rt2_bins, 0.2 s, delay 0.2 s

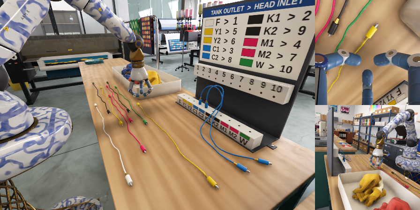R 562 108 891, 5 2 -100, 99 9 5, 24, tips 0 -20 133, 17 10 133, -17 10 133. Base. Camera 297 -583 1190, 41 80 -44, 88 -47 -3

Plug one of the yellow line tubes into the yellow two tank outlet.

0 128 128 127 127 129 127 212 128 128 128 128 128 128 128 128 128 128 128 128
